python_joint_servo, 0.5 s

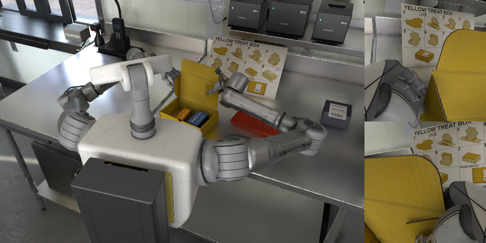R joints 56 52 -56 117 42 -56 111, 686 -62 168, 8 72 -69, 97 -21 -11, 5, tips 17 41 132, 25 62 134, 7 62 134, -11 67 130. L joints 53 48 -36 99 79 -60 54, 716 112 170, -22 -65 -72, -97 21 9, 40, tips 14 -21 134, 24 -91 135, 6 -64 132, -11 -73 131. Torso joints 734. Base. Camera -537 -279 973, 75 22 -62, 27 -96 -1
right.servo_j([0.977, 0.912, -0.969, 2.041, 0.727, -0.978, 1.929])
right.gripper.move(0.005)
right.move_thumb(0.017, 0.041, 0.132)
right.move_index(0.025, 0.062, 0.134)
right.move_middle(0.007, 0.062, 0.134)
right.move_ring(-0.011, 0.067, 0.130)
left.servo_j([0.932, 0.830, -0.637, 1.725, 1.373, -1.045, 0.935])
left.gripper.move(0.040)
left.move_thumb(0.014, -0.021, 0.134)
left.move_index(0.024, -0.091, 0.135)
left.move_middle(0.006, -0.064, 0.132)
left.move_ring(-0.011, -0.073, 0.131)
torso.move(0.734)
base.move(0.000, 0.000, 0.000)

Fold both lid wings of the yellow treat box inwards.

right.servo_j([0.954, 0.932, -0.958, 2.062, 0.705, -0.985, 1.947])
right.gripper.move(0.000)
right.move_thumb(0.012, 0.062, 0.123)
right.move_index(0.023, 0.049, 0.129)
right.move_middle(0.005, 0.052, 0.129)
right.move_ring(-0.011, 0.065, 0.130)
left.servo_j([0.934, 0.852, -0.637, 1.738, 1.379, -1.057, 0.892])
left.gripper.move(0.066)
left.move_thumb(0.012, -0.010, 0.133)
left.move_index(0.025, -0.099, 0.135)
left.move_middle(0.006, -0.086, 0.135)
left.move_ring(-0.011, -0.087, 0.131)
